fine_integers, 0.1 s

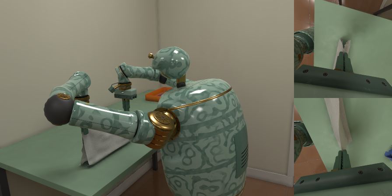R 479 -90 157, 1 -1 -100, 100 0 1, 2. L 473 219 159, 0 0 -100, 100 0 0, 2. Base. Camera -308 953 548, 52 -82 -24, -85 -52 -5
47942,-8971,15742,22165,22075,-27,191,47292,21894,15852,-22154,-22257,76,185,0,0,0

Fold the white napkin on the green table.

45531,-8951,18488,22178,22110,-84,0,44818,21844,18496,-22156,-22258,221,0,-3,24,1
